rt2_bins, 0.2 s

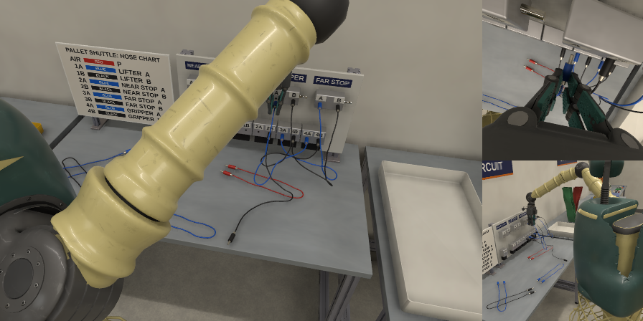R 878 -74 1058, 6 3 -100, 43 -90 0, 12. Base. Camera 3 -553 1665, 63 43 -65, 59 -81 3

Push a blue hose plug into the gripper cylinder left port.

0 133 131 128 128 128 128 255 128 128 128
